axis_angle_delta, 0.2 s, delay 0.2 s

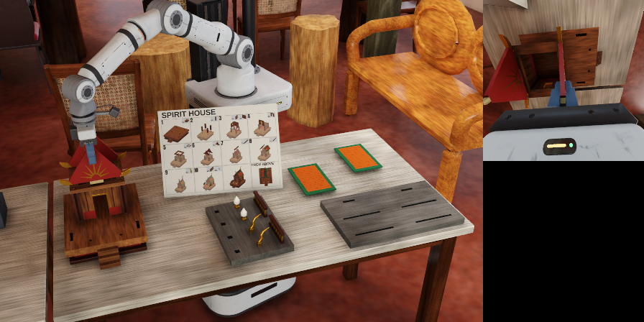R 309 -651 273, 0 0 -100, 96 -26 0, 8. Base. Camera 1730 -994 1105, -73 44 -52, 53 85 -2

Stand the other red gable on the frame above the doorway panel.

position: 0.0 0.0 -1.6; gripper: 0.0
